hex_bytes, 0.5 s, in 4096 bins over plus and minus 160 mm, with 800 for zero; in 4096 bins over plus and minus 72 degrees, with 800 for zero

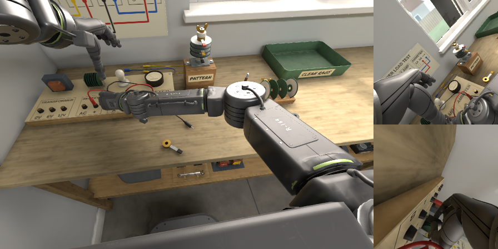R -289 421 431, -35 38 85, -93 -1 -38, 1, tips 14 29 90, 15 47 92, 5 38 52, -8 36 47, -18 35 43. L -181 203 338, 3 97 24, -15 24 -96, 81, tips 12 11 103, 18 -89 104, 3 -90 105, -11 -90 102, -24 -88 86. Base. Camera 484, 0 81 59, 100 0 0

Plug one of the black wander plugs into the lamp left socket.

8727EC82D7D87FD85EFFF8008008008008008008008008008008008008008008008048007FE800800800000800800800800800800800800800800800800800800800800800800
